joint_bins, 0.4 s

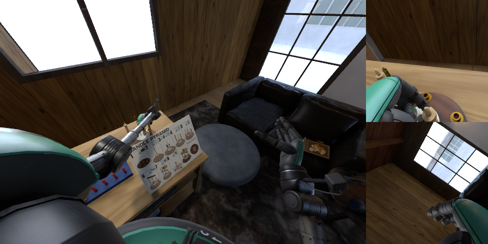R joints -18 11 -5 126 24 -6 76, 468 -139 465, 64 75 16, 75 -65 10, 96, tips 15 -12 123, 21 106 124, 4 106 125, -13 107 122, -28 104 102. L joints 36 22 -12 45 -19 -68 112, 571 504 167, 34 10 -93, 18 -98 -4, 17, tips 15 -25 125, 15 -70 125, 6 -44 70, -10 -41 63, -22 -40 56. Torso joints 435. Base. Head 22 43. Camera 78 31 766, 68 27 -68, 37 -93 0

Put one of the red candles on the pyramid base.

128 128 128 128 128 128 128 255 128 128 128 128 128 128 128 128 128 128 128 128 128 128 128 95 143 134 205 146 81 118 43 128 128 128 128 129 128 128 128 130 128 128 130 129 129 130 127 128 128 128 128 128
